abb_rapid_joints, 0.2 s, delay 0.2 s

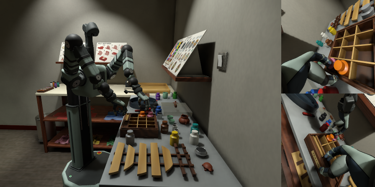R joints 151 19 -3 131 -15 1 -57, 426 -174 898, -1 -1 -100, 71 71 -2, 29, tips 12 18 104, 20 60 105, 5 60 105, -8 34 55. L joints 136 -8 38 106 31 7 9, 518 -14 901, 3 -1 -100, -99 16 -3, 35, tips 13 -13 105, 19 -61 106, 6 -61 106, -8 -36 48. Torso joints 668. Base. Camera 967 -995 1282, -42 87 -25, 90 44 1
T_ROB_R: MoveAbsJ [151.2,19.0,-2.6,130.6,-15.4,1.0,-57.1], vmax, fine, tool0;
T_ROB_R: g_MoveTo 29.4;
T_ROB_R: Set_thumb [12.5,18.4,104.2];
T_ROB_R: Set_index [19.8,60.3,105.3];
T_ROB_R: Set_middle [4.9,60.3,105.0];
T_ROB_R: Set_ring [-8.5,33.9,55.1];
T_ROB_L: MoveAbsJ [136.0,-7.9,38.5,105.5,31.4,6.6,9.5], vmax, fine, tool0;
T_ROB_L: g_MoveTo 35.0;
T_ROB_L: Set_thumb [12.6,-13.4,104.6];
T_ROB_L: Set_index [19.4,-61.4,105.8];
T_ROB_L: Set_middle [5.7,-60.7,106.2];
T_ROB_L: Set_ring [-8.3,-36.2,47.6];
Set_torso [667.7];
Set_base [0.0,0.0,0.0];

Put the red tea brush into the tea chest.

T_ROB_R: MoveAbsJ [145.5,13.3,6.7,127.4,-18.3,-2.8,-62.4], vmax, fine, tool0;
T_ROB_R: Set_thumb [12.6,18.1,104.1];
T_ROB_R: Set_index [19.8,60.2,105.3];
T_ROB_R: Set_middle [4.9,60.2,105.0];
T_ROB_R: Set_ring [-8.5,34.3,54.4];
T_ROB_L: MoveAbsJ [141.5,2.0,33.1,118.2,33.4,10.6,14.4], vmax, fine, tool0;
T_ROB_L: g_MoveTo 48.9;
T_ROB_L: Set_thumb [12.6,-8.7,103.7];
T_ROB_L: Set_index [20.3,-70.3,105.8];
T_ROB_L: Set_middle [5.7,-69.7,105.2];
T_ROB_L: Set_ring [-8.3,-34.6,54.1];
Set_base [-0.1,-0.2,0.0];
